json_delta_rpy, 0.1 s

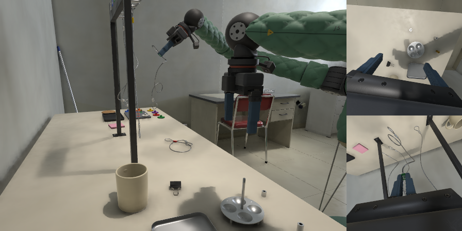R 975 -273 397, 72 12 -69, -9 99 8, 9. L 849 202 211, 0 0 -100, 0 100 0, 110. Camera 1112 688 351, -19 -96 -23, -98 19 0

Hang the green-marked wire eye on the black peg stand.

{"right": {"position": {"x": 7.2, "y": 11.1, "z": 21.3}, "rotation": {"roll": 0.0, "pitch": -3.2, "yaw": 0.5}, "grip": 0.00}, "left": {"position": {"x": 0.0, "y": 0.1, "z": 0.0}}}
